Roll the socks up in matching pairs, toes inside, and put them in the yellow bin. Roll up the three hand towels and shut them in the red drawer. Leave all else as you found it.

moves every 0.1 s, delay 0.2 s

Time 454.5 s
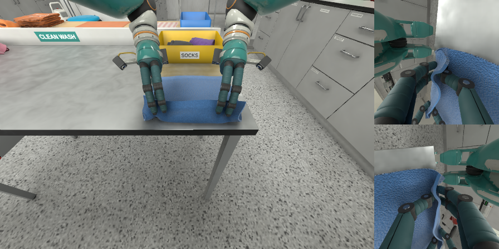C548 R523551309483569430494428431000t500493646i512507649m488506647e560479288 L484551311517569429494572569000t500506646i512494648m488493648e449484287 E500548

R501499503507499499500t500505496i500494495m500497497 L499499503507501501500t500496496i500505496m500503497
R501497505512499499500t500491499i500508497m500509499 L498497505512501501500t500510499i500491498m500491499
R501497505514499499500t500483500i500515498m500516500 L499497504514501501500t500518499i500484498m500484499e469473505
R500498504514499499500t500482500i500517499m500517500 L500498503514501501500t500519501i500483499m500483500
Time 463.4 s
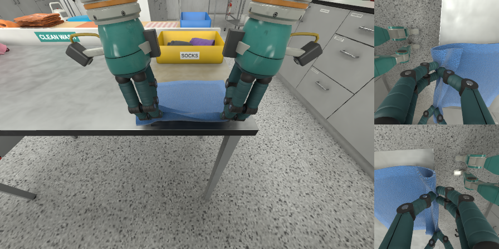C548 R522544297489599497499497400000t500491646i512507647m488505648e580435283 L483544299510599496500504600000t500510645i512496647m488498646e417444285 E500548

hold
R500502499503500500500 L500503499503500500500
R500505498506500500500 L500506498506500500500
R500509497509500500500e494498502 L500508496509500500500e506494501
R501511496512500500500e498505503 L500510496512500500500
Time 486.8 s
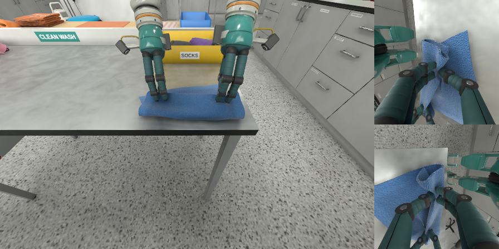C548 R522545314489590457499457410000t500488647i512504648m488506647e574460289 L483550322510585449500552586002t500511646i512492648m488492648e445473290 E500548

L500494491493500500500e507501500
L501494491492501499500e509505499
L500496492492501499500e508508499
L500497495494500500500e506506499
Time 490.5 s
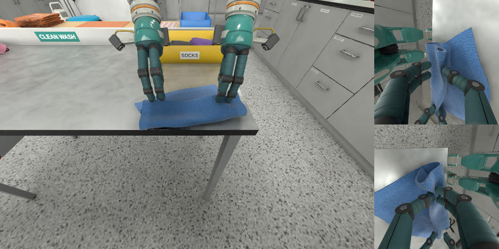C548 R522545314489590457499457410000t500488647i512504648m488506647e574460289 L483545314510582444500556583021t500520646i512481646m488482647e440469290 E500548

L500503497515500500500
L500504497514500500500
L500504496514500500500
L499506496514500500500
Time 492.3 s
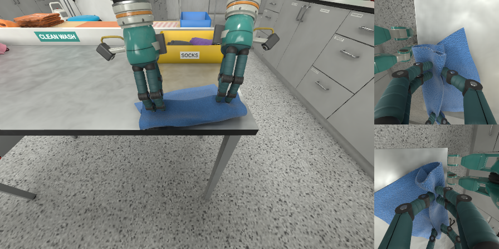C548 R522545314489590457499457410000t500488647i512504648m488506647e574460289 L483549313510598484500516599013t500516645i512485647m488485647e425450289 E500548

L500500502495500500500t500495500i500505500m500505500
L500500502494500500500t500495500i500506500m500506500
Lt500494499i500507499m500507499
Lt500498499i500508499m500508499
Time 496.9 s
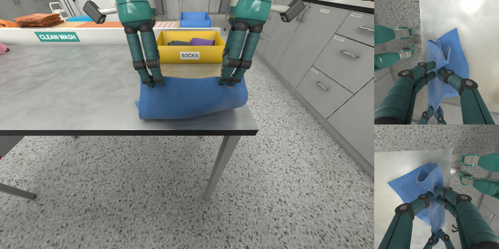C548 R522533315489598486499486401000t500488647i512504648m488505647e582442285 L484534317510598485500515599002t500511646i512491648m488492648e423444287 E500548

R500477512507500500500 L500477511507500500500e498483495
R501478513507500500500 L500478513506500500500e499486495
R501480515506500499500 L500480515506500500500e500489496
R500479517506500499500 L500479517506500500500e501490497
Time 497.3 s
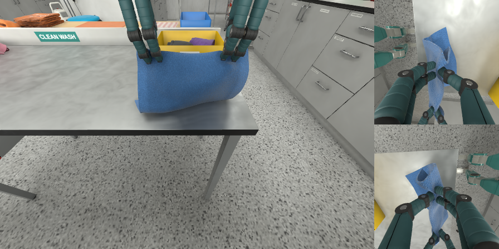C548 R522522320489599497499497400000t500488647i512503648m488505647e584434282 L484523322510599497500504600002t500511646i512491648m488493648e422435285 E500548

R499481518506500500500 L500482518505500500500e502492498
R500482520506500500500 L500482520506500500500
R500482522505500500500e495493499 L500482523506500500500
R500484522505500500500e494495500 L500484523506500500500
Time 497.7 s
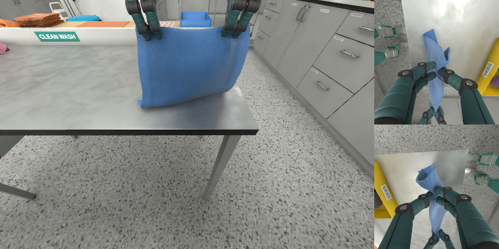C548 R522515327489599505499505400000t500488647i512503648m488505647e584430281 L484516328510599504500496600002t500511646i512491648m488493647e422431283 E500548

R500488519505500500500e495498500 L500488519505500500500
R500492514504500500500e496499500 L500491514504500500500
R500496508e498499500 L500496508
hold
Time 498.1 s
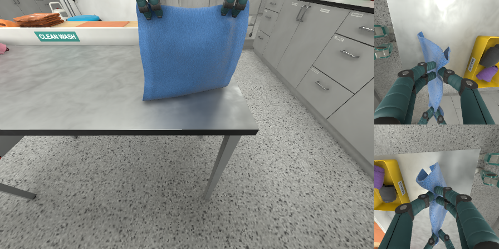C548 R523508336489599513499513401000t500488647i512503648m488505647e582428281 L484509338510599512500488599002t500511646i512491648m488493647e424429283 E500548

hold
hold
hold
hold
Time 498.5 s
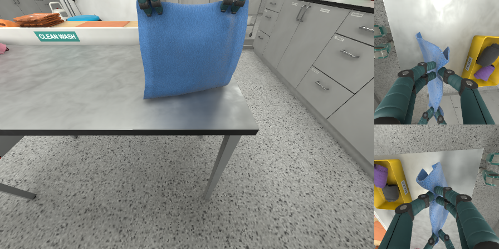C548 R523507338489598515499515401000t500488647i512503647m488505647e581428281 L483507340510599514500486599002t500511646i512491648m488493647e424429283 E500548

R500501500 L501501500
R500501499
R500501499 L500501499
hold
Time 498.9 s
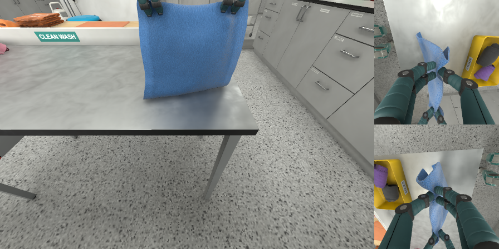C548 R523507338489598514499514401000t500488647i512503647m488505647e581428281 L484508340510599514500486599002t500511646i512491648m488493647e425429283 E500548

hold
hold
hold
hold
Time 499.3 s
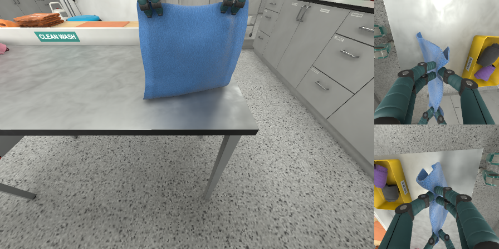C548 R523507338489598514499514401000t500488647i512503647m488505647e581428281 L484508339510599514500486599002t500511646i512491648m488493647e424429283 E500548

hold
R500495503 L500494503
R500489506501500500500 L500489506501500500500
R500484510502500500500 L500484510502501500500
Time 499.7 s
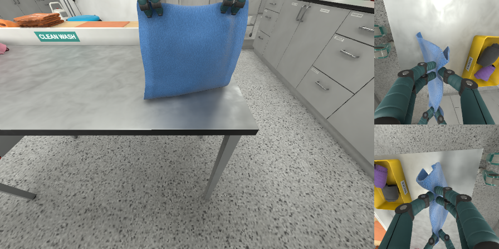C548 R523507338490598514499514401000t500488647i512503647m488505647e581428281 L484508340510599514500486599002t500511646i512491648m488493647e424429283 E500548

R500482512502500500500 L500481513502501500500
R500482514502500500500 L500482515502500500500
R500484516503500500500 L500484516502500500500
R500488517503500500500 L500487517503500500500e509498501
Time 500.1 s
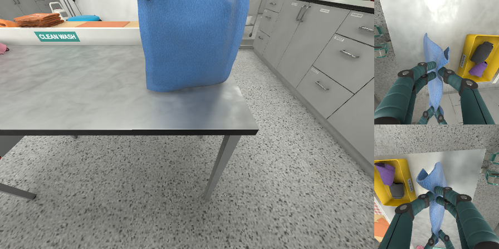C548 R523500343489598517499517401000t500488647i512503647m488505647e580427281 L484500344511598516501484599002t500511647i512491648m488493647e425428283 E500548

R500491518502500500500 L500491517503500500500e510499502
R500494519502500500500 L500494519503500500500
R500499521503500500500e487505505 L500498521503500500500
R500499524503500500500 L500499524
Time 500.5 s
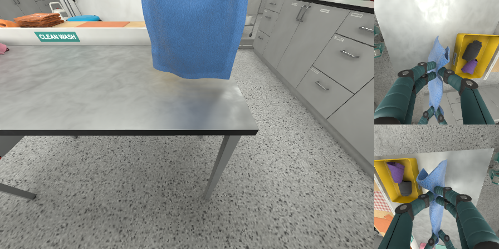C548 R523495350489597520499520402000t500488647i512503647m488504647e577427282 L484495352511597520500480598002t500511647i512491648m488493647e429428284 E500548

R500499523 L500499524502500500500
R500503514501500500500 L500502516502500500500
R500503504 L500502506
R500505492 L500504493500500500500
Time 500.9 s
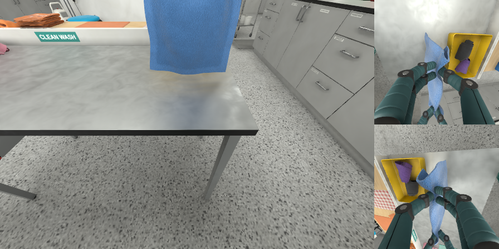C548 R523495360489597523499523403000t500488647i512503647m488504647e571431285 L484495362511597522500478597002t500511647i512491647m488493647e436433286 E500548

R500509483499500500500 L500509483
R500512479 L500513478499500500500
R500513479498500500500e512493496 L500513478498500500500e487492496
R500513480498500500500 L500513480497500500500
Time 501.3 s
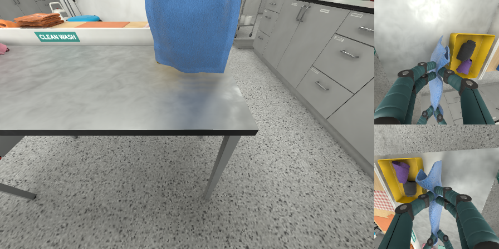C548 R522498356489597523500523403000t500488647i512503647m488504647e573431284 L484498358511597522501478597002t500511647i512491647m488493647e433433286 E500548

R500512481498500500500 L500512481497500500500
R500511482498500500500 L499512482
R500512482497500500500 L500512482498500500500
R500513483497500500500 L500513482497500500500
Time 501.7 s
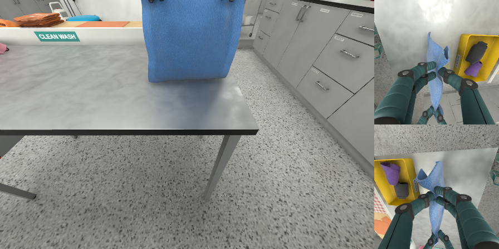C548 R523503347489597520499520402000t500488647i512503647m488504647e578429282 L484503349511598519501481598002t500511647i512491647m488493647e428430285 E500548

R500513484498500500500 L500513483497500500500
R500513483498500500500e504498498 L500513483497500500500e496498498
R500513483497500500500 L500513483497500500500
R500513483497500500500 L500513482
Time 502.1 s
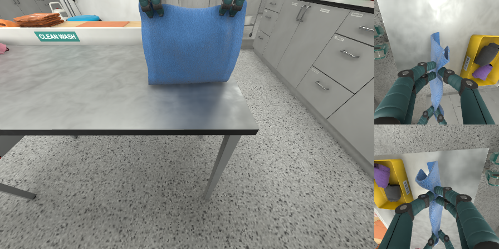C548 R523509339489598516499516401000t500488647i512503647m488504647e581429282 L484509341511598515501485599002t500511647i512491648m488493647e425430284 E500548

R500514484497500500500 L500514483498500500500
R500513484 L500514484497500500500
R500514484498500500500 L500514484497500500500
R500514484497500500500 L499514483497500500500
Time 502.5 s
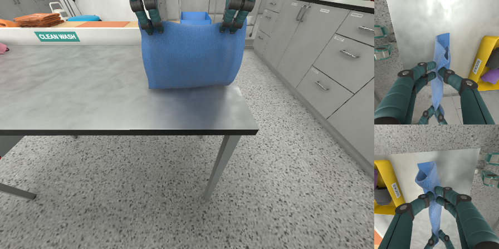C548 R522514333489599513499513401000t500488647i512503647m488504647e583430281 L484514335511599513501487599002t500511646i512491648m488493647e423430283 E500548

R500514484497500500500e500501500 L499513484497500500500e499500500
R500514484497500500500 L500514484497500500500
R500514484 L501514484498500500500
R500515484498500500500 L500515484498500500500
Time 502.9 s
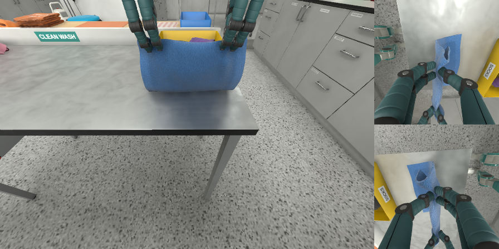C548 R523520325489599509499509400000t500488647i512503647m488505647e584431281 L483521327511599508500492600002t500511646i512491648m488493647e421431283 E500548

R500514484497500500500 L500514484497500500500
R500515485497500500500 L500514484497500500500
R500516485497499500500 L500515484497500500500
R500515485e498503502 L500515485
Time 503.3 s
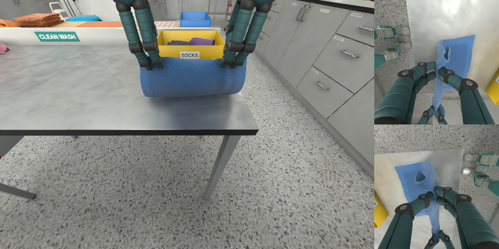C548 R522528317489599505499505400000t500488647i512503648m488505647e584432282 L483528319510599504500496600002t500511646i512491648m488493647e421433284 E500548

R500514485498500500500e497502501 L500515486498500500500
R499511488498500500500 L500512488498500500500
R500509492498500500500 L500508491498500500500
R500506495 L500506495
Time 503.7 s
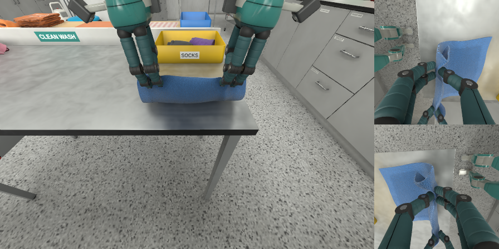C548 R523534311489599502499502400000t500488647i512503648m488505647e584434282 L483534313510599501500499600002t500511646i512491648m488493647e421436285 E500548

hold
R500499500
hold
hold
